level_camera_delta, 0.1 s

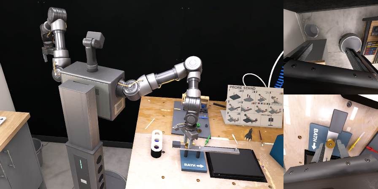R 299 954 1026, 0 100 0, -38 0 93, 39. L -714 738 1724, 0 100 0, 92 0 -39, 110. Base. Camera 1083, 1 51 86, 100 -2 0

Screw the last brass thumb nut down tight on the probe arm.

R509480516500479500500 L500500500 B500500500
